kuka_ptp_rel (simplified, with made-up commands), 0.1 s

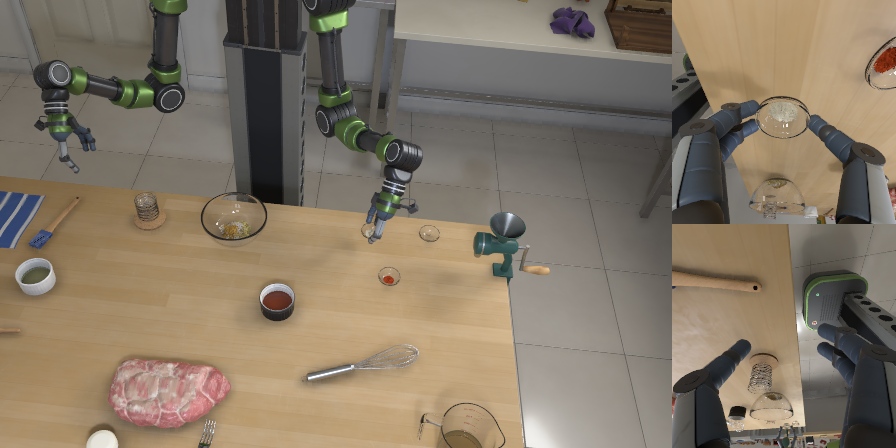R joints 44 4 123 37 -100 157, 411 -411 132, 0 26 -97, -100 0 0, 74, tips 0 -46 145, 12 44 146, -12 45 147. L joints 39 6 109 32 -87 155, 468 425 68, 1 -25 -97, 100 5 0, 52, tips 0 34 145, 12 -35 146, -12 -35 147. Torso joints 714. Base. Camera 1695 442 1412, -67 -7 -74, -15 99 5

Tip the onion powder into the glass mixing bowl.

R: GRIP(74.1)
L: PTP_REL {A1 -2.17, A2 0.50, A3 2.81, A4 -0.47, A5 -2.65, A6 1.54}
L: GRIP(36.9)
